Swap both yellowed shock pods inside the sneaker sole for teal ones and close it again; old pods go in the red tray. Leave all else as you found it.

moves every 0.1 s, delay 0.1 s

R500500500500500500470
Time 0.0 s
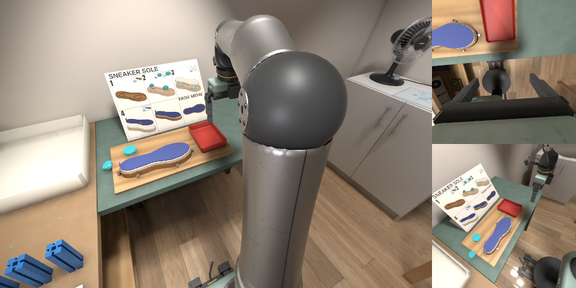C541 R510587383500600500590500544110e519525294

R494503500500496500500
R483508499500490500500
R470514498500483500500
R458519497500476500500
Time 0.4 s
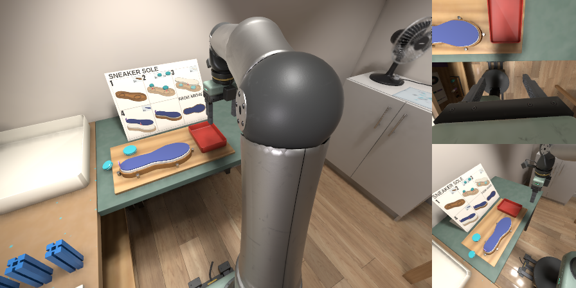C541 R505590383500600500584500554080e519525294

R451522498500472500500
R450523497500470500500
R450523497500470500500
R449523497500471500500
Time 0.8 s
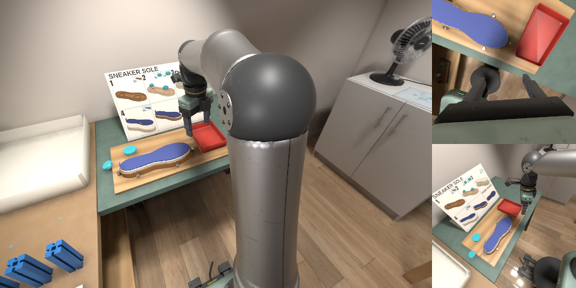C541 R483599382500600500554500584080e515526297

R449524498500471500500
R450523497500471501500
R450523497500471501500
R450523497500470500500
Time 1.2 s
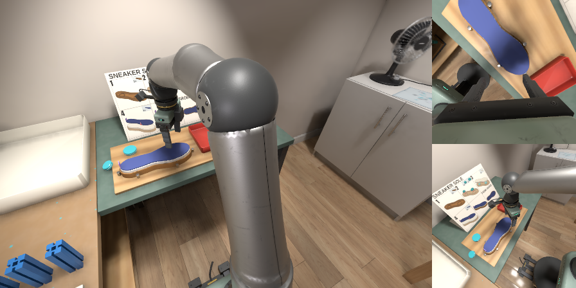C541 R461610380500600499511501599080e508529305

R451525498501471500500
R454527497501472501500
R466526497500476501500
R483524499500483500500
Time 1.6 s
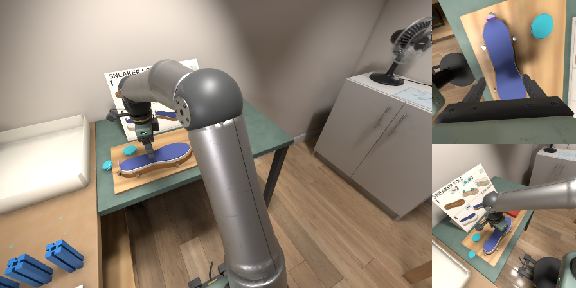C541 R440621379500600500468500595080e499536314

R494516500500490501500
R499507500
hold
hold
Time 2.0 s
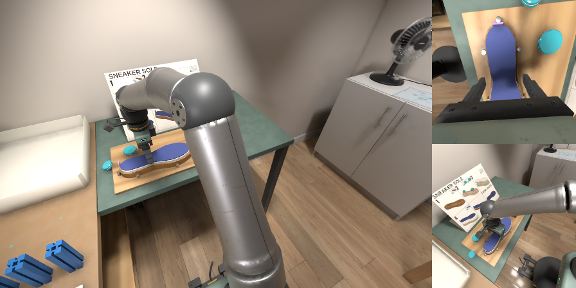C541 R437627379500600500456500590080e496538317

R500501500
R500506500
R500512500
R501515500
R501514500
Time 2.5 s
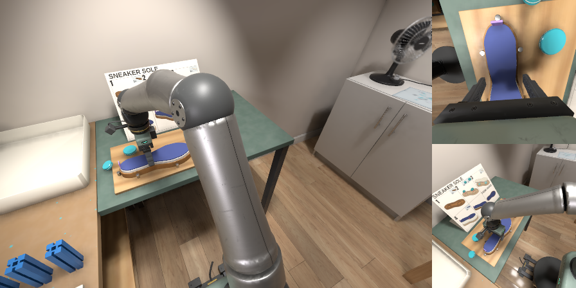C541 R437630379500600500456500590080e496539318

R501508500
hold
hold
R500500500500500500460
R500500500500500499460
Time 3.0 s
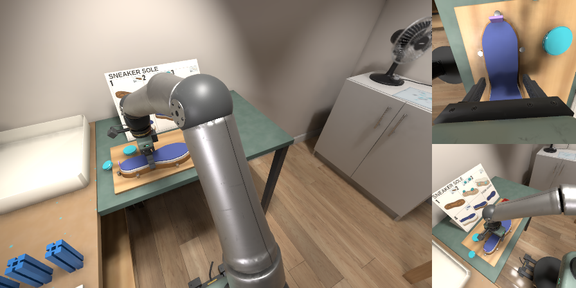C541 R438633379500600500456500590080e496540319

R500500500500500499460
R499500500500500500490
R500498500500500500490
R500488500500500500490
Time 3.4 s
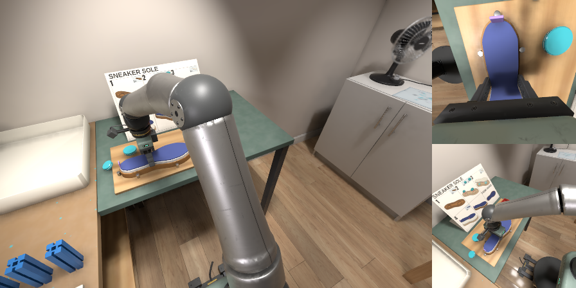C541 R438633379500600500456500590057e495540319

R503478502
R513476508500506500500
R523480516500514500500
R530488522500517500500
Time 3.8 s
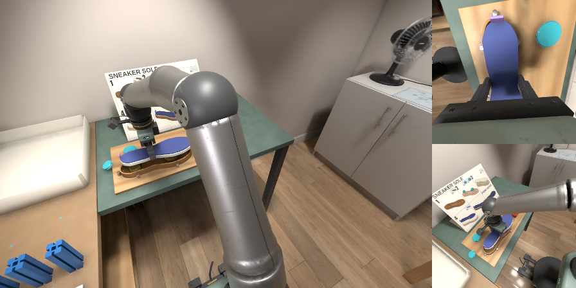C541 R442625381500600500462500593057e497538317

R533497523500517500500
R534501524500518500500
R534500524500518500500
R534500524500518499500
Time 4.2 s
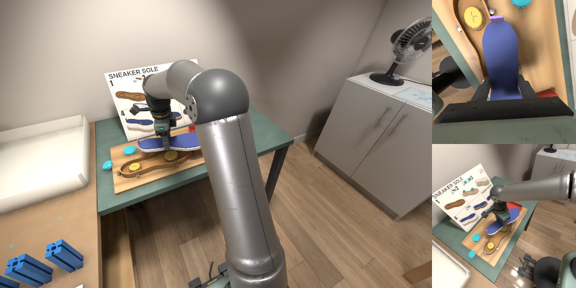C541 R456623392500600500489500599057e502537319

R535500524501518499500
R534500524501517500500
R534499524500517500500
R534500524500518500500
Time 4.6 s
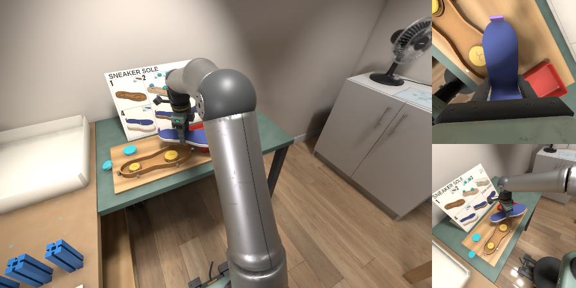C541 R471623403500600500516500599057e505539322

R535500524500518500500
R534500524500518500500
R534500524500518500500
R534500524500517499500
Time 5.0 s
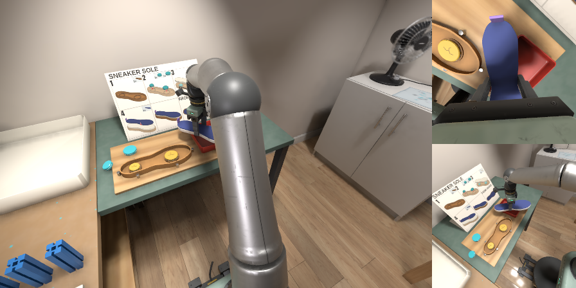C541 R486623413500600500543500590057e509542328

R534500524500517499500
R534500524501518500500
R534500524501518500500
R534500524500518500500
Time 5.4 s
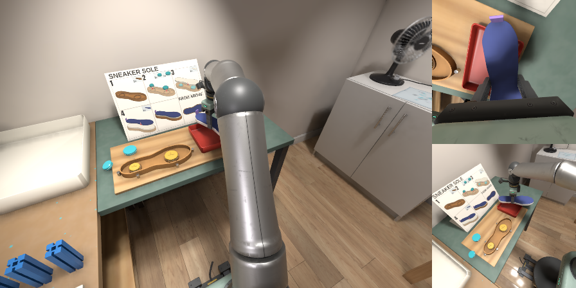C541 R502623424500600500566500575057e512547335

R534500524500518500500
R535501523500518500500
R532506522500517500500
R523520517500513500500
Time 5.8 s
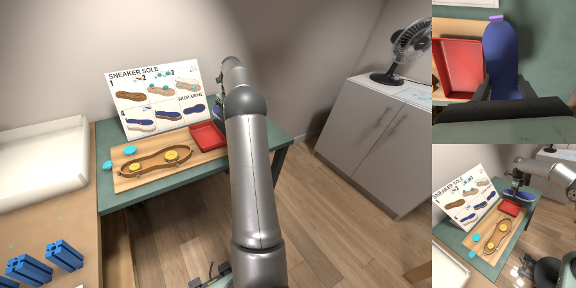C541 R516623435500600500584500555057e517556344

R514532510501509500500
R505532504501505500500
R502524501
R500513500
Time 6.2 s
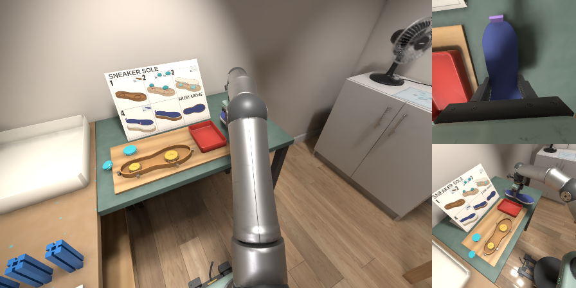C541 R522636439500600500590500544057e519562349

hold
hold
R500500500
R500501500
R500505500
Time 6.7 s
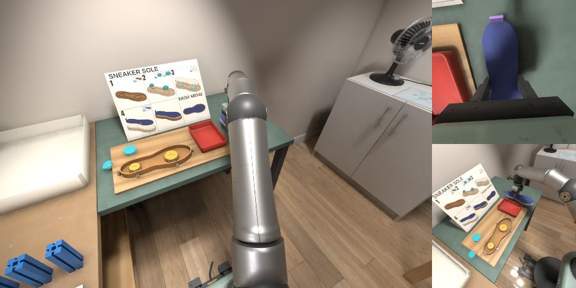C541 R522638439500600500590500544057e519563349

R500509500
R500509500
R500505500500500500519
hold
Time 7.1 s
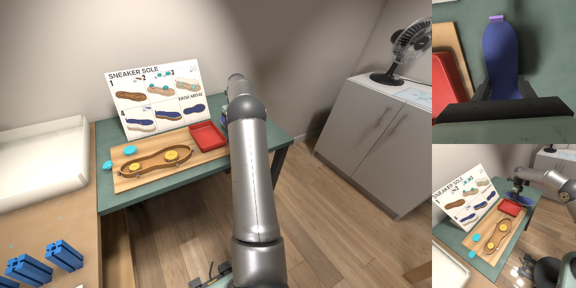C541 R522641439500600500590500544057e519564350

hold
hold
R500500500
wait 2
R500489500
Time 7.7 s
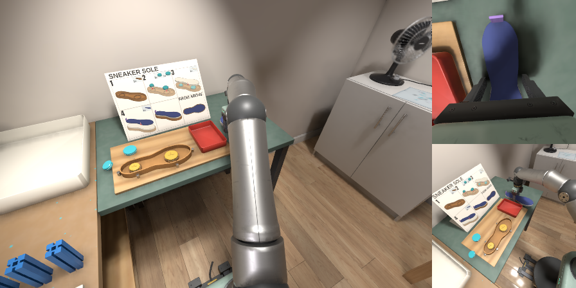C541 R522642439500600500590500544076e519564350

R500476499
R498465498
R493463495500500500492
R479474485
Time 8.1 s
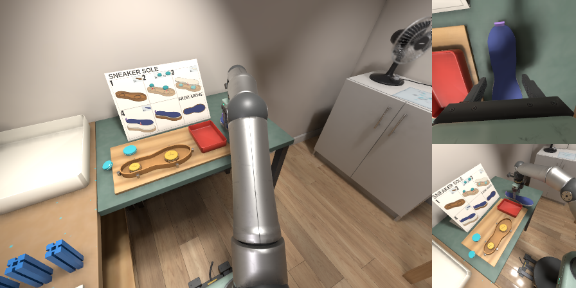C541 R521630438500600500590500544075e519562348

R465488474
R459496469
R459499469
R459500469
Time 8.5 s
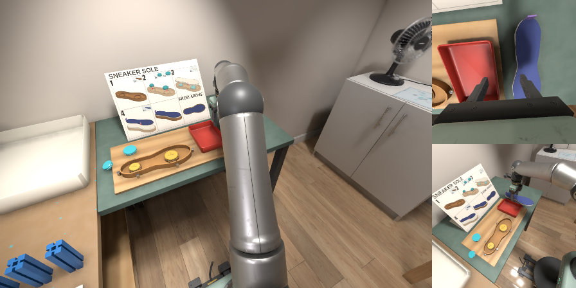C541 R506625427500600501590500544068e513551339

R459500469
R459500469
R458500469499500500500
R459500469
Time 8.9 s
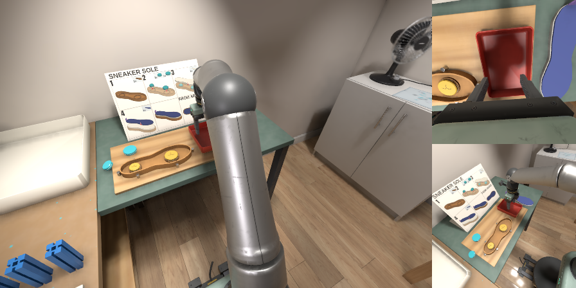C541 R488625413500600501590500544068e507543328

R459500468
R459500468
R459500469
R460501470
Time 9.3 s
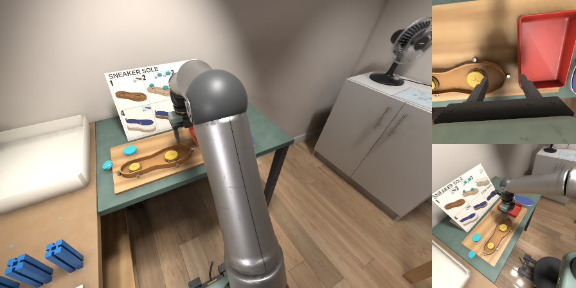C541 R467625397500600500590500544068e500537318

R462505472
R474511481
R488516491
R497512497
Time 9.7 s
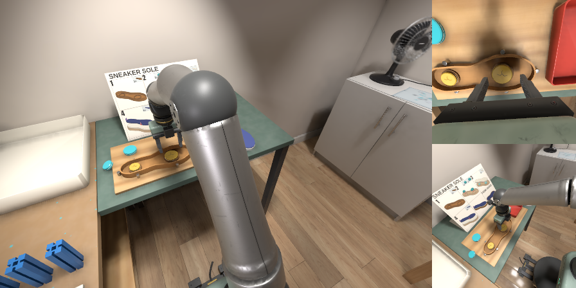C541 R456629388500600500590500544068e497537314

R499504499
hold
hold
R500506500
R500512500
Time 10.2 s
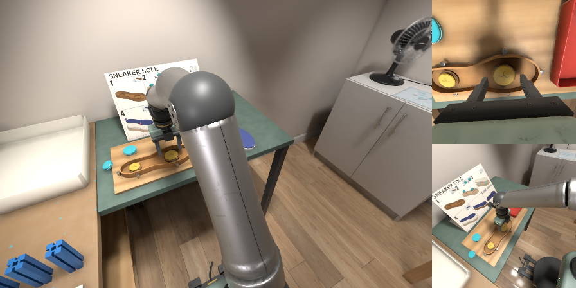C541 R456631388500600500590500544068e496537315

R500515500
R500513500
R500508500
hold
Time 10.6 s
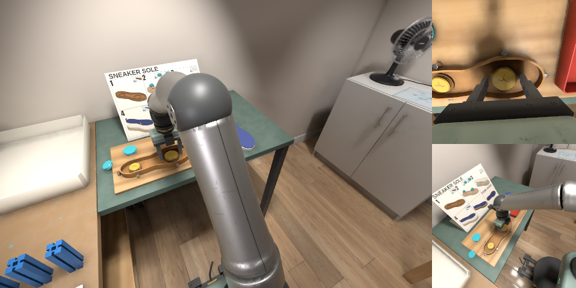C541 R456637388500600500590500544068e495539317

hold
R500500500500500500460
R500500500500500500460
R500500500500500500460
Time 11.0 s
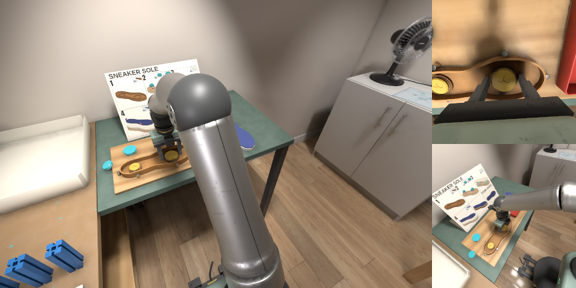C541 R456637388500600500590500544053e495539317

R500500500500500500490
R500498500500500500490
R500488500500500500490
R502477501
R511472506
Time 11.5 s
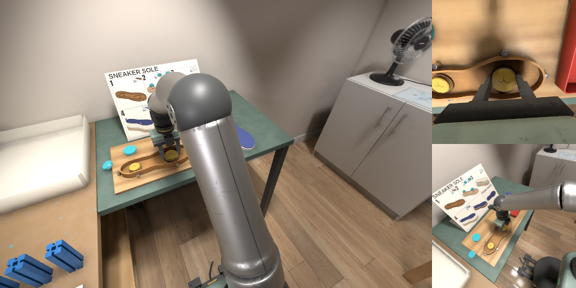C541 R456635388500600500590500544053e495538316

R523473513
R534483520
R542495524
R546500526
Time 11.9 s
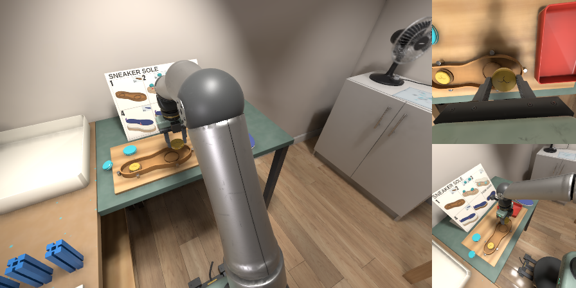C541 R467624395500600500590500544053e502536317

R546500525
R545500525
R543501524
R532504518
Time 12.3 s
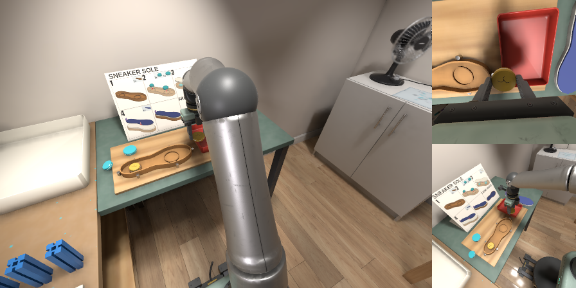C541 R485624405500600500590500544053e506538321

R520506512
R509504506
hold
hold
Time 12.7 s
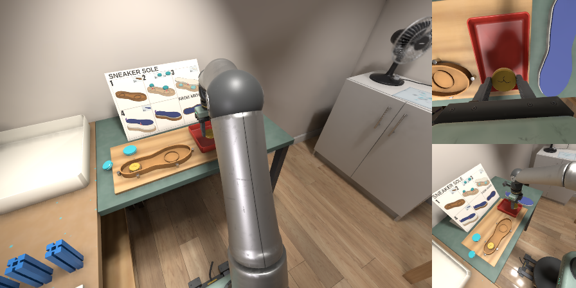C541 R495626410500600500590500544053e509540325

hold
R500507500
R500514500
R500519500
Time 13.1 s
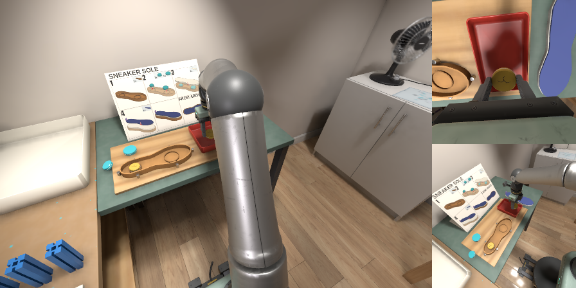C541 R495627411500600500590500544053e509540326

R500520500
R500519500
R500515499500500500512
R500508500
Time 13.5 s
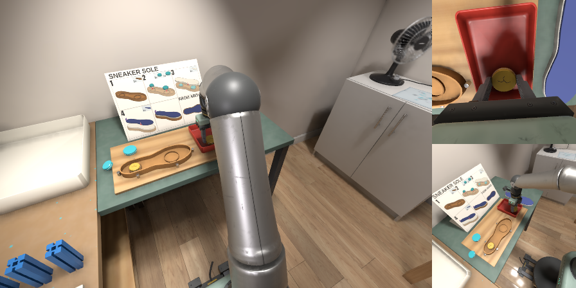C541 R495636410500600500590500544053e508543328

hold
R500500500
hold
hold
R500488500
